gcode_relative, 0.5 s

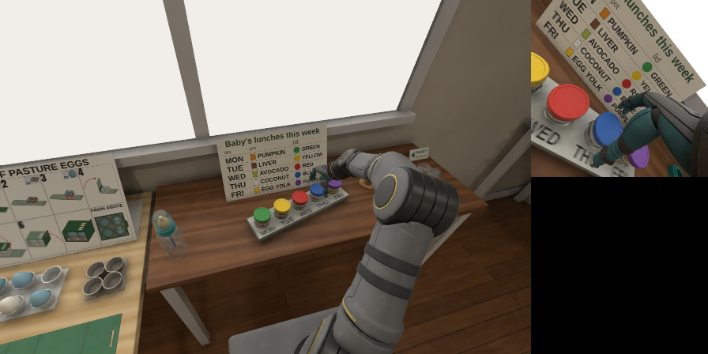R 555 -189 91, 1 0 -100, 99 12 1, 80, tips 13 -7 104, 20 86 105, 6 85 105. Base. Camera 20 138 698, 71 -17 -69, -24 -97 0

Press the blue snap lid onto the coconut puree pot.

G91 G1 X-51.9 Y-4.1 Z84.3 A0.1 B0.3 C0.4 S80.6
